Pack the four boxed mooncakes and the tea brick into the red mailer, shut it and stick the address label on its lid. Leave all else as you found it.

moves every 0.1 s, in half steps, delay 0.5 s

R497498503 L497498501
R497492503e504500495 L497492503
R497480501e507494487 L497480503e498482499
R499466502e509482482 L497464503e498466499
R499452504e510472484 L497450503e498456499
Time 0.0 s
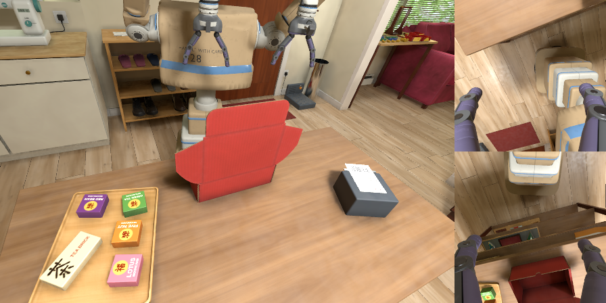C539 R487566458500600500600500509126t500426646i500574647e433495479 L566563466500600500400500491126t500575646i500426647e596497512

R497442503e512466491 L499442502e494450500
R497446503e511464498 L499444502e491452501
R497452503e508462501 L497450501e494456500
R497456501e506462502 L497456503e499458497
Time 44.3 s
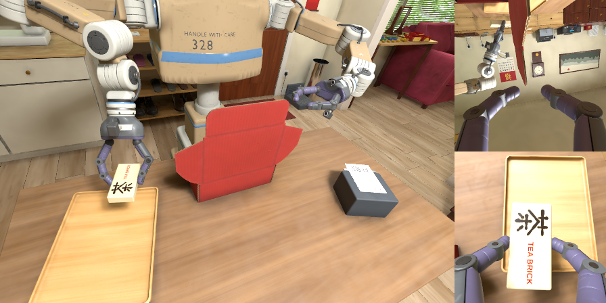C539 R449600350507586450401500486049t500467646i500533647e396519396 L552560381418505443556494418027t500523646i500478646e618543479

R608500555501488498500e611498505
R599502550501488498500e602486517
R575500539501490498500e578486519
R546498525500494500500e549498513
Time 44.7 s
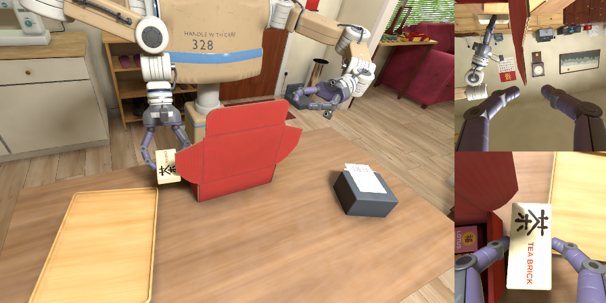C539 R472600364514587452404500472049t500467646i500533647e416515391 L552560381418505443556494418027t500523646i500478646e618543479

R521498512e521502505
R505498504501498498500
hold
hold
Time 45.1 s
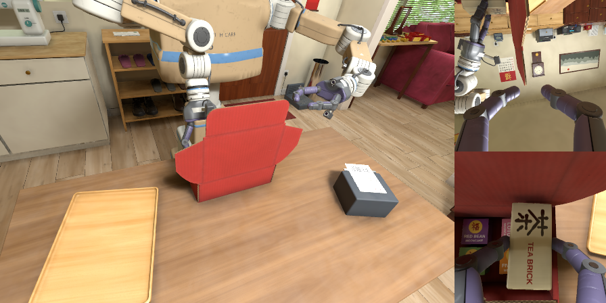C539 R495601375518587453407500463049t500467646i500533647e440513392 L552560381418505443556494418027t500523646i500478646e618543479

hold
hold
R496498501
R494498500
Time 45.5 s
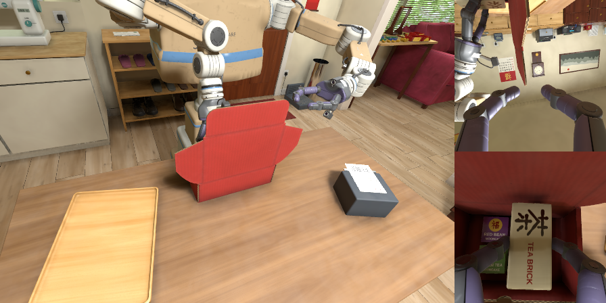C539 R502602378519587454408500461049t500467646i500533647e447512394 L552560381418505443556494418027t500523646i500478646e618543479

hold
hold
hold
R497516501
R497538501
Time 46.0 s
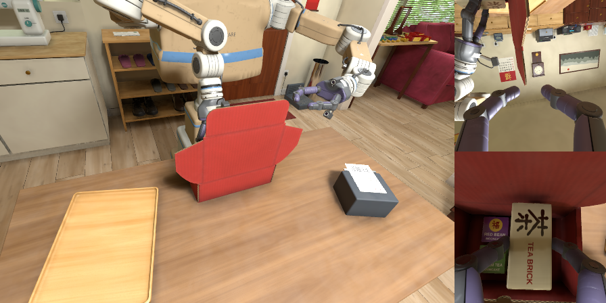C539 R502601378520587454408500460049t500467646i500533647e446512394 L552560381418505443556494418027t500523646i500478646e618543479

R497554501
R497562501
R497552501
R497534501
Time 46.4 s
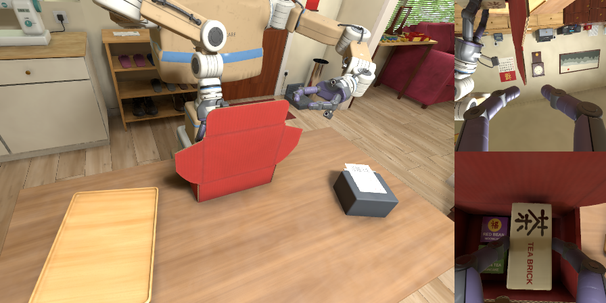C539 R502602378520587454408500460049t500467646i500533647e446512394 L552560381418505443556494418027t500523646i500478646e618543479

R497514503
hold
R497496501
hold
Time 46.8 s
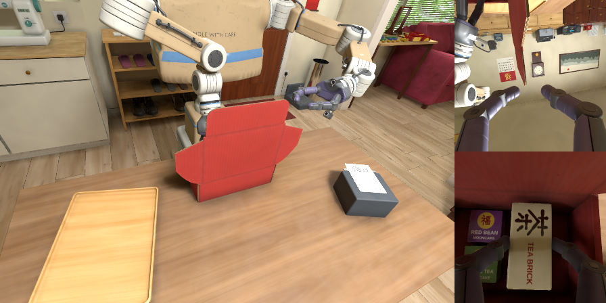C539 R502613378520587454408500460049t500467646i500533647e448521392 L552560381418505443556494418027t500523646i500478646e618543479

Rt500511498i500484497 L494498500t500496500i500504500
Rt500504499i500494499 L480498495
R497490501t500499500i500501500 L463498489498500499500t500496500i500504500
R497470501t500497500i500503500 L449498482t500496500i500504500
R495448502500502500500t500495500i500505500 L441498479t500496500i500504500
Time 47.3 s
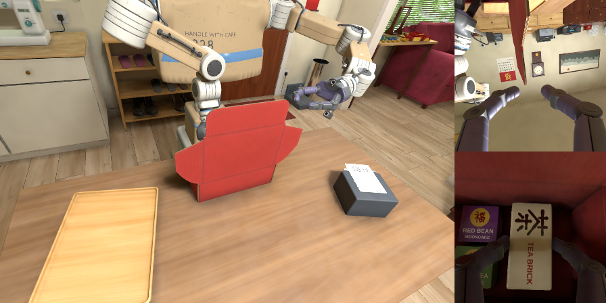C539 R502618378520587454408500460049t500467646i500533647e448525392 L552560381418505443556494418027t500523646i500478646e618543479

R489426502506510496500t500494500i500505500 L447498481t500496500i500504500
R478416501513522492500t500496500i500503500 L460498488t500496500i500505500
R464438500524542485500 L477496494t500496500i500504500
R451466500533558480500 Lt500496500i500505500
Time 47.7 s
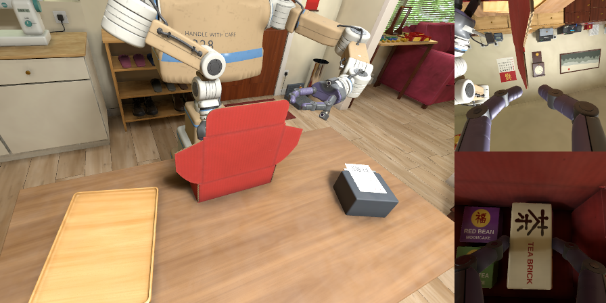C539 R502617378520587454408500460052t500466646i500535647e448524392 L547560379418505443556493418019t500518646i500482646e617544477

R444480497536566475500e420496491 Lt500496500i500505500
R442482497539568473500 Lt500496500i500505500
R441484498539568473500 Lt500496500i500505500
R442484497539566473500 L496498505497500497500t500498499i500504498
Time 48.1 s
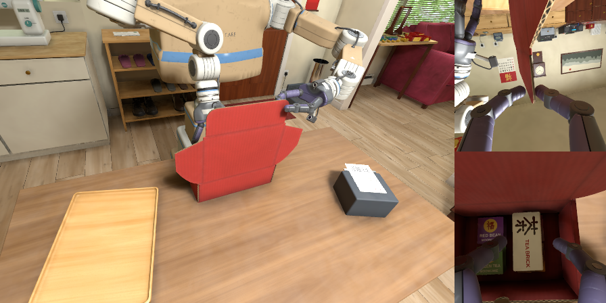C539 R499602378519589458404507472062t500460646i500539647e443515393 L538560375418505443556493418009t500513646i500487646e612545471

R440486490542560472500 L494498511487500489500t500493496i500512494
R435486481545558469500 L491500518472502482500t500487493i500520489
R430484471547554463500 L488506530454504469500t500485492i500522488
R426486463546550459500 L485514537439504457500
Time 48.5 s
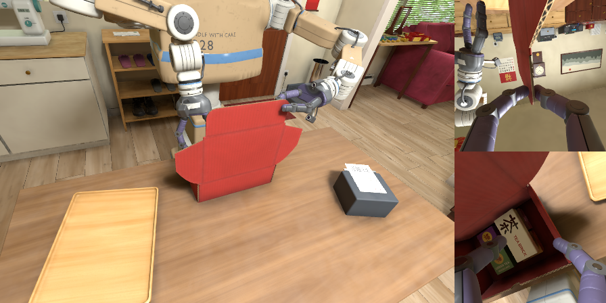C539 R487598377520595474407526524062t500460646i500539647e426513391 L537560375418505443556493418001t500509646i500491647e612545470

R424486456547550457500 L484524539430504452500t500485493e507492509
R429486456547548457500 L486536535431504450500i500520489
R437488455547546451500 L491548526429504448500
R453488452541542444500 L493558519429504448500i500518490
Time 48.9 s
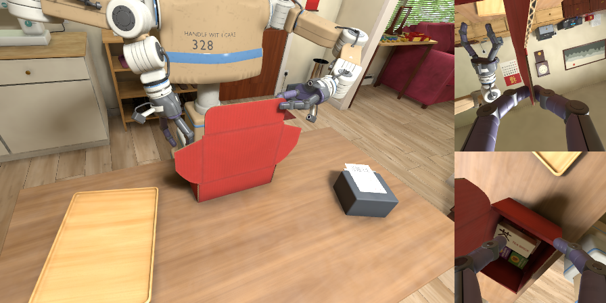C539 R474595375533594493435528570062t500460646i500539647e403518393 L536560377418505443554476419000t500508645i500494646e613545471

R493486447529530436500 L497562509431502450500t500480490i500514493
R530484445515520427500 L501564503431502450500i500515491
R553484446506514424500 L504556495432504451500
R558484455502512429500 L505546491438504453500t500481491i500516490e481508476
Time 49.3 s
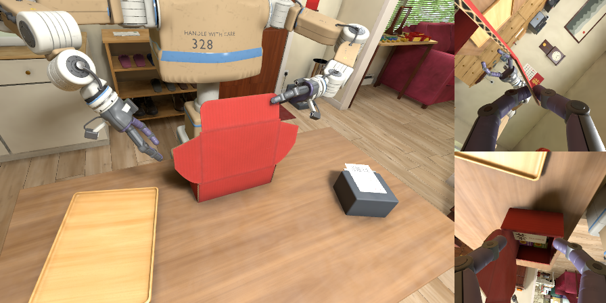C539 R459592365562578507473513595062t500460646i500539647e382527403 L533564385418504443534424445000t500511647i500496645e615543474

R550490467502510441500 L505536491451502464500e482506479
R535494478500508458500 L505524493466502475500
R520494492500506477500 L503516499483500488500
L500510500496500494500
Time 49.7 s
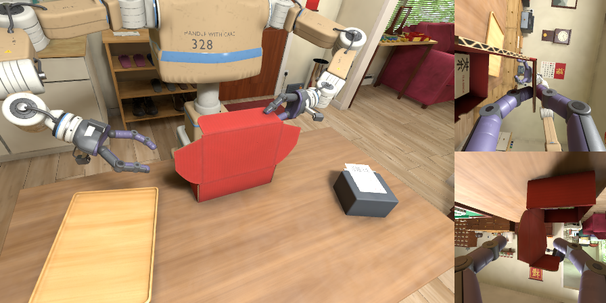C539 R460588353592538503496501600062t500460646i500539647e377538407 L532575386418504443500400493000t500512647i500498644e613546473

L499506502
Lt500482492i500518490
hold
hold
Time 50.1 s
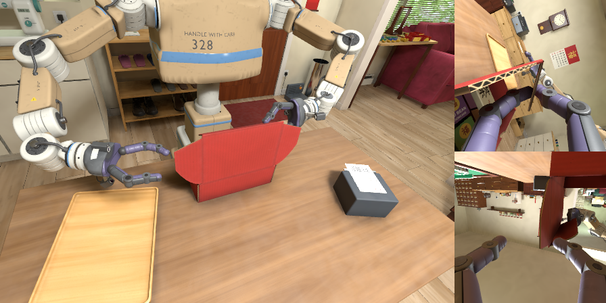C539 R468586346600504498502500600062t500460646i500539647e385556405 L533580384418504444479405524000t500512647i500498644e610547469

R505496504
R507496505
Li500519489
hold
hold
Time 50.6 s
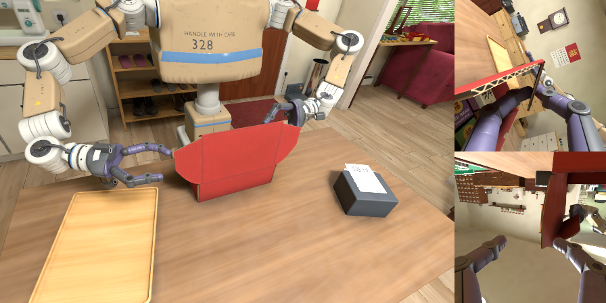C539 R469586346600500497503500600062t500460646i500539647e386559406 L533581384417504444477407527000t500512647i500498644e610548469

Rt500508500i500492500 L499504502t500488495i500513493
Rt500512500i500488500 L499502502t500497499i500503499
Rt500512500i500488500 Lt500502500i500499500
Rt500512500i500488500 L502500505504498501500t500503500i500496500
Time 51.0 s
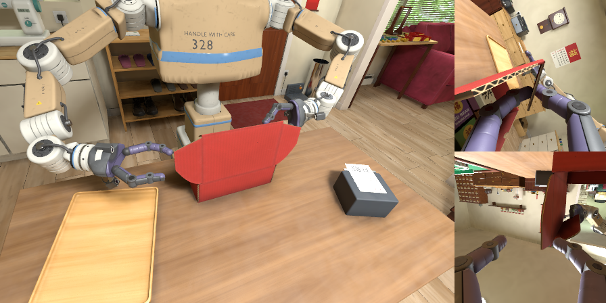C539 R470586346600500497503500600062t500460646i500539647e386559406 L533581384417504444477407527000t500512647i500498644e610548469

Rt500505499i500493498 L520496515514498507500t500505499i500491500
Rt500504500i500495500 L544494526526498517500t500509499i500484502
Rt500505499i500493498 L566494536540496531500t500506498i500486502
Rt500511497i500485496 L577496542551496541500t500503498
Rt500502499i500497499 L572500538562494553500t500499499i500495501
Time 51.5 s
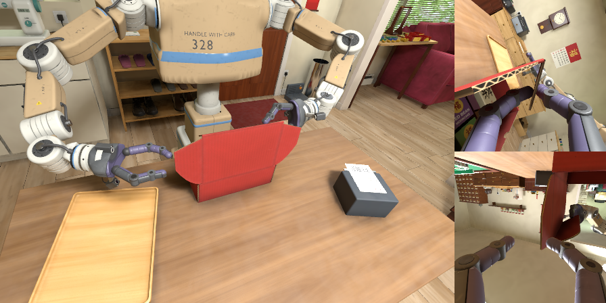C539 R470586346600500497503500600039t500472646i500528647e386559406 L533581384418504444477406527002t500516647i500497644e610547469

Rt500497501i500504502 L564506529569490562500t500496500
L558508522570486565500
L554510517570486565500e508524537
L540510499570488567500
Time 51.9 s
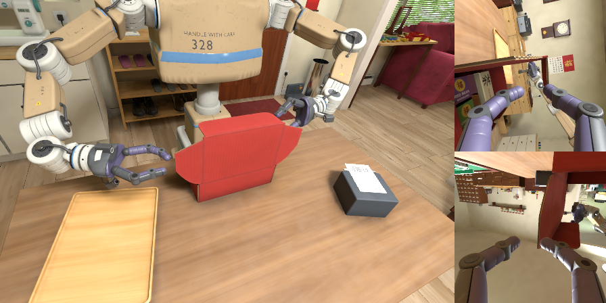C539 R470586346600500497503500600023t500479646i500520646e386559406 L544580389418504442493400504026t500526646i500483646e615547476

L524510479568488566500
L515510469569488564500
L512510470563488556500
L510506478549490543500
